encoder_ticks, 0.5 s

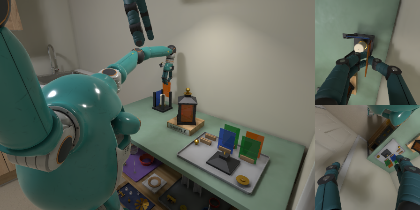R joints -6 146 82 87 -38 115 152, 237 -178 550, 25 0 -97, 0 100 0, 126, tips 0 -75 146, 12 74 147, -12 74 147. L joints 91 98 -96 42 -70 98 13, 314 733 200, -12 -4 -99, 62 78 -11, 0, tips 0 8 145, 12 -6 147, -12 -7 147. Torso joints 477. Base. Camera 278 -582 561, -2 92 -38, 100 2 0
1980,3713,2985,3043,1621,3361,3776,126,0,-75,146,12,74,147,-12,74,147,3089,3169,960,2526,1251,3160,2191,0,0,8,145,12,-6,147,-12,-7,147,477,0,0,2048

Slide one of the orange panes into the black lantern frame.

1980,3712,2985,3044,1621,3361,3776,126,0,-75,146,12,74,147,-12,74,147,2972,3167,945,2579,1338,3042,2201,0,0,-6,138,12,9,140,-12,4,141,477,0,0,2048
